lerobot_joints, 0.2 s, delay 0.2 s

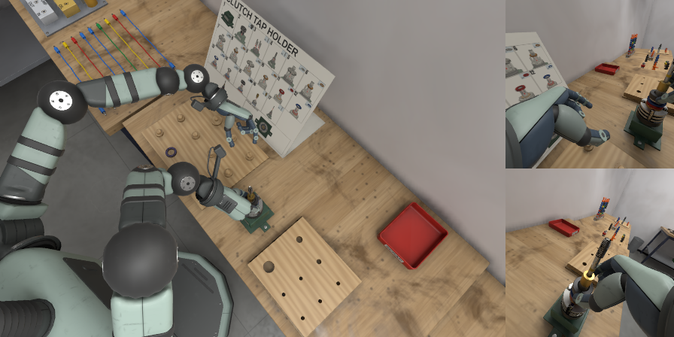R joints 143 -15 48 105 77 -30 108, 468 -105 134, 47 -6 -88, -13 -99 -1, 17, tips 13 18 104, 13 58 105, 6 38 53, -9 36 47. L joints 111 21 47 64 -8 -51 -21, 582 15 137, -48 -53 -70, -73 68 0, 31, tips 13 -9 104, 13 -70 105, 6 -36 62, -8 -34 56. Torso joints 638. Base. Camera 325 -253 847, 28 26 -93, 63 -77 -3
{"right_j1.pos": 143.2, "right_j2.pos": -15.2, "right_j3.pos": 48.1, "right_j4.pos": 104.7, "right_j5.pos": 77.2, "right_j6.pos": -30.4, "right_j7.pos": 108.4, "right_grip.pos": 22, "right_thumb_x.pos": 12.9, "right_thumb_y.pos": 17.8, "right_thumb_z.pos": 104.4, "right_index_x.pos": 12.8, "right_index_y.pos": 58.1, "right_index_z.pos": 105.3, "right_middle_x.pos": 5.7, "right_middle_y.pos": 37.5, "right_middle_z.pos": 53.2, "right_ring_x.pos": -9.1, "right_ring_y.pos": 35.9, "right_ring_z.pos": 46.7, "left_j1.pos": 110.6, "left_j2.pos": 21.4, "left_j3.pos": 47.3, "left_j4.pos": 64.2, "left_j5.pos": -8.2, "left_j6.pos": -51.4, "left_j7.pos": -20.5, "left_grip.pos": 39, "left_thumb_x.pos": 12.8, "left_thumb_y.pos": -8.9, "left_thumb_z.pos": 104.4, "left_index_x.pos": 12.8, "left_index_y.pos": -69.6, "left_index_z.pos": 105.2, "left_middle_x.pos": 5.6, "left_middle_y.pos": -36.4, "left_middle_z.pos": 62.0, "left_ring_x.pos": -8.2, "left_ring_y.pos": -34.0, "left_ring_z.pos": 55.5, "t1.pos": 638.4, "forward.pos": 0.0, "left.pos": 0.0, "turn_left.pos": 0.0}

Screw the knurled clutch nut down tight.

{"right_j1.pos": 144.0, "right_j2.pos": -13.6, "right_j3.pos": 48.7, "right_j4.pos": 107.2, "right_j5.pos": 75.6, "right_j6.pos": -28.0, "right_j7.pos": 107.4, "right_grip.pos": 19, "right_thumb_x.pos": 13.1, "right_thumb_y.pos": 16.7, "right_thumb_z.pos": 104.4, "right_index_x.pos": 12.8, "right_index_y.pos": 59.3, "right_index_z.pos": 105.3, "right_middle_x.pos": 5.8, "right_middle_y.pos": 37.6, "right_middle_z.pos": 53.2, "right_ring_x.pos": -9.1, "right_ring_y.pos": 35.9, "right_ring_z.pos": 46.6, "left_j1.pos": 110.6, "left_j2.pos": 21.4, "left_j3.pos": 47.3, "left_j4.pos": 64.2, "left_j5.pos": -8.2, "left_j6.pos": -51.4, "left_j7.pos": -20.5, "left_grip.pos": 39, "left_thumb_x.pos": 12.6, "left_thumb_y.pos": -9.1, "left_thumb_z.pos": 104.4, "left_index_x.pos": 13.0, "left_index_y.pos": -69.7, "left_index_z.pos": 105.2, "left_middle_x.pos": 5.6, "left_middle_y.pos": -36.4, "left_middle_z.pos": 62.1, "left_ring_x.pos": -8.2, "left_ring_y.pos": -34.0, "left_ring_z.pos": 55.6, "t1.pos": 638.3, "forward.pos": 0.0, "left.pos": 0.3, "turn_left.pos": 0.0}
